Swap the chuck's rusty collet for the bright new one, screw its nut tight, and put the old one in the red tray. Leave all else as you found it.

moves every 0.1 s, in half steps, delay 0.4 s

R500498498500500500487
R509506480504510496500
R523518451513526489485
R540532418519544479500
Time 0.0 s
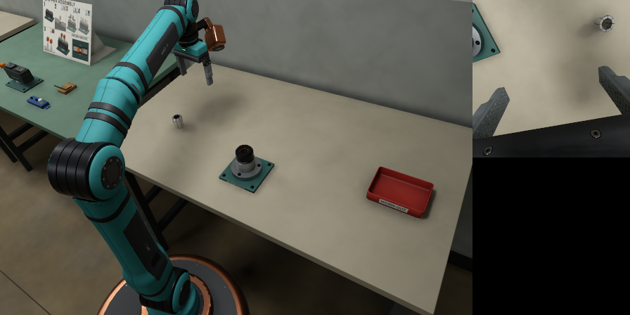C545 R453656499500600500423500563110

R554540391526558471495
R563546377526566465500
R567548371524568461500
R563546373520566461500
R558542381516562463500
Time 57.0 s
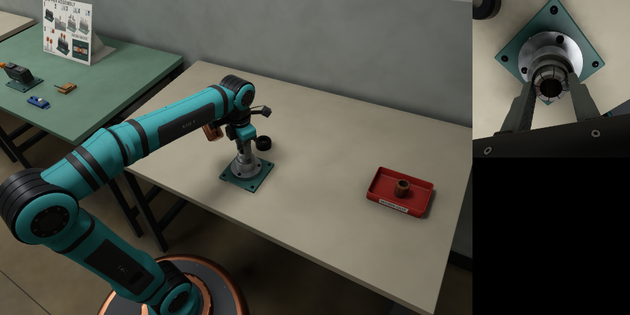C545 R487698448500600499547500412059

R504444504500506500505
R518432531500518500500
R535440562500528500506
R553466597500538500500
R562494615500542500506
R564520622500544500500
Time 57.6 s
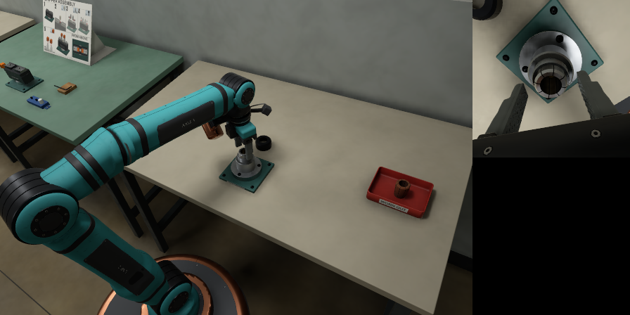C545 R487693448500600499546500411066

R560542619500542500500
R549564597502534498500
R536582572502524498500
R522586543
R511580521
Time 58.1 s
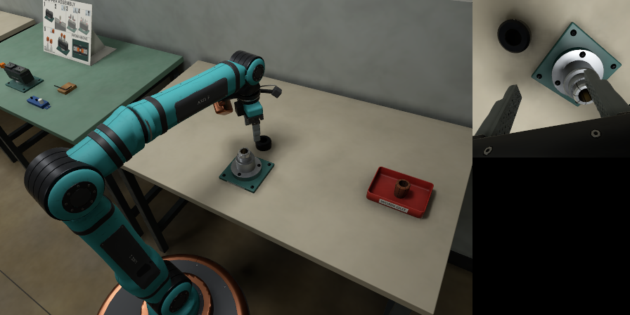C545 R498689467500600499523499403078

R504558508
hold
hold
hold
hold
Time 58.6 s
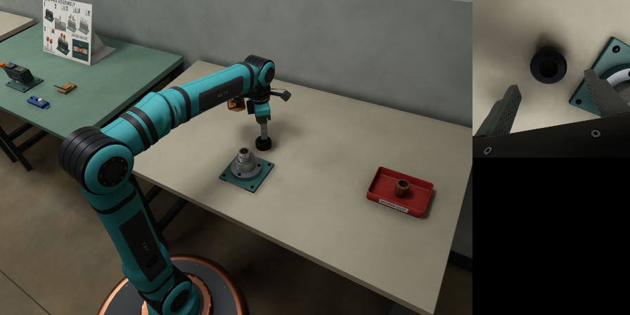C545 R504704479500600499510499400078

hold
R500518498
R498538498
R498552498
R498552500
R498546500
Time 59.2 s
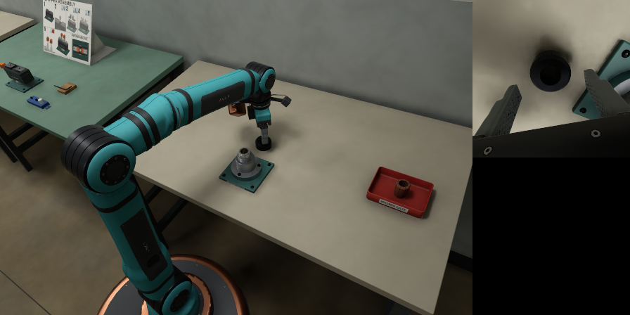C545 R504707479500600500510500400078

R498538498
R498528498
hold
hold
hold
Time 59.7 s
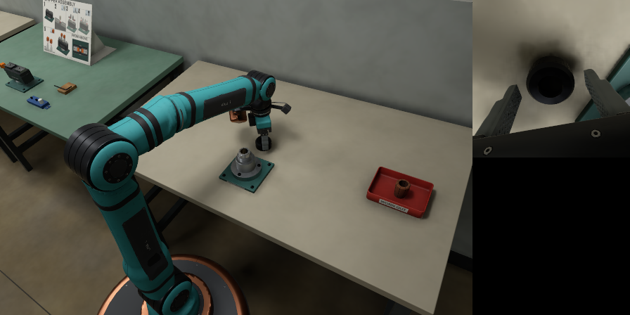C545 R504716479500600499510499400078

R500498500500500500460
R500498500500500500460
R498498500500500500460
R498498498500500500490
R498498498500500500490
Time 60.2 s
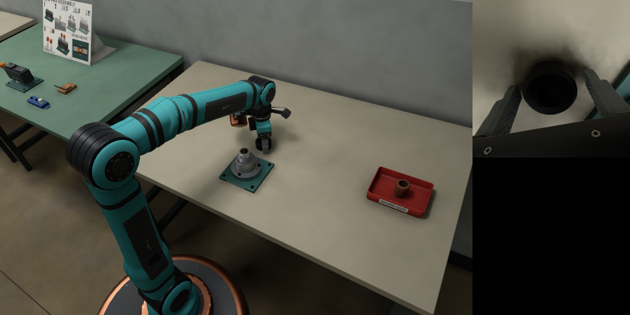C545 R504719479500600500510500400077

R498498498500500500490
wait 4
R498468500
R498436500
R498396498500496500500
R496370492500490500500
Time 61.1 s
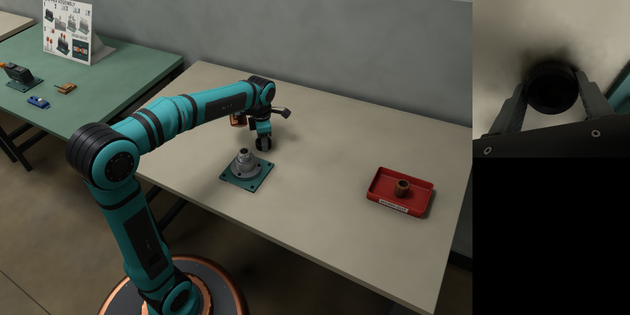C545 R504719479500600500510500400057

R489362475500478500500
R476366455500466500500
R460392422500456500500
R445422397500452500500
R438450383500452500500
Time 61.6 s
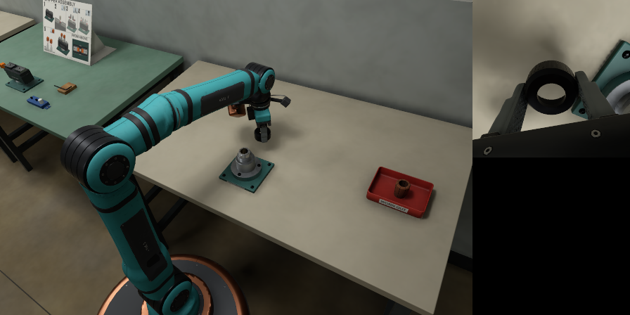C545 R503702478500600500514500401057

R436470380498454502500
R444488391498462502500
R453504409498470502500
R467520436
R480532461
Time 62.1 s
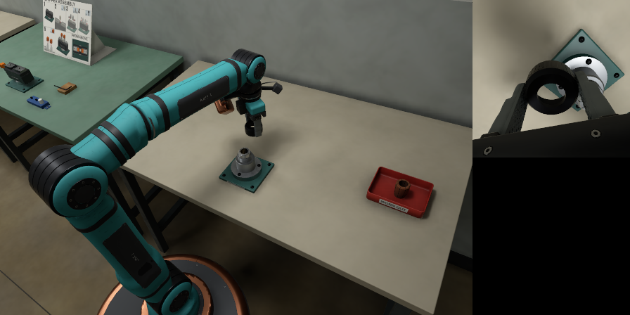C545 R494687460500600500543500410057

R489528481
R494516492
hold
hold
hold
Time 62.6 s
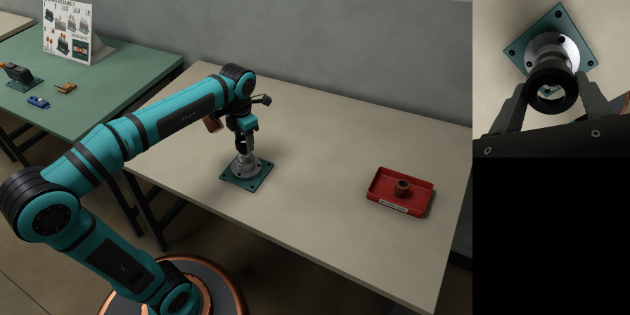C545 R488691448499600499554500416057

hold
R498510498
R498524498
R498532498
R498532498
R498526498
